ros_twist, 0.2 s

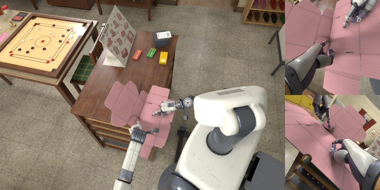R 394 -226 807, 29 20 -93, 77 53 35, 0, tips 33 78 94, 29 110 121, 5 40 64, -10 38 59, -22 37 55. L 411 -10 844, -12 8 -99, -78 61 14, 0, tips 33 -78 94, 25 -143 98, 5 -40 64, -10 -37 59, -22 -38 54. Base. Camera 98 271 1965, 36 -40 -84, -81 -59 -7

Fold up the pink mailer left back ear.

right_twist: {linear: {x: 0.000, y: 0.000, z: 0.000}, angular: {x: 0.00, y: 0.00, z: 0.00}}
right_gripper: {position: 0.000}
right_thumb: {thumb_x: 0.000, thumb_y: 0.000, thumb_z: 0.000}
right_index: {index_x: 0.000, index_y: 0.000, index_z: 0.000}
right_middle: {middle_x: 0.000, middle_y: 0.000, middle_z: 0.000}
right_ring: {ring_x: 0.000, ring_y: 0.000, ring_z: 0.000}
right_little: {little_x: 0.000, little_y: 0.000, little_z: 0.000}
left_twist: {linear: {x: 0.005, y: -0.007, z: -0.003}, angular: {x: 0.00, y: 0.00, z: 0.03}}
left_gripper: {position: 0.000}
left_thumb: {thumb_x: 0.000, thumb_y: 0.000, thumb_z: 0.000}
left_index: {index_x: 0.026, index_y: -0.005, index_z: -0.009}
left_middle: {middle_x: 0.000, middle_y: 0.000, middle_z: 0.000}
left_ring: {ring_x: 0.000, ring_y: 0.000, ring_z: 0.000}
left_little: {little_x: 0.000, little_y: 0.000, little_z: 0.000}
cmd_vel: {linear: {x: 0.000, y: 0.000}, angular: {z: 0.00}}
